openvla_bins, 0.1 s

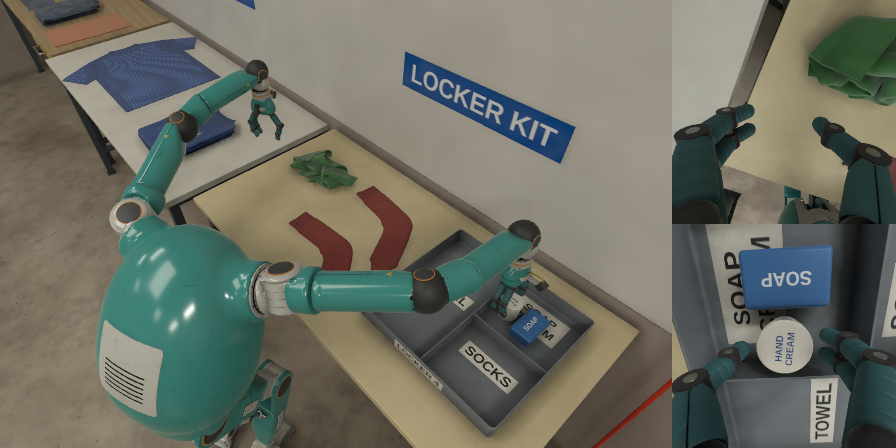R 467 205 1173, 12 77 63, -78 47 -42, 76, tips 0 -47 145, 12 46 147, -12 46 147. L -243 -322 1567, 4 70 71, 90 29 -33, 63, tips 0 40 146, 12 -40 146, -12 -40 146. Base. Camera 1856, -3 -70 -72

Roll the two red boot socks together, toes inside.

125 113 116 128 127 127 155 128 128 128 128 128 128 128 128 128 128 128 128 128 128 128 127 128 128 128 128 128 128 128 128 128 128 128 128
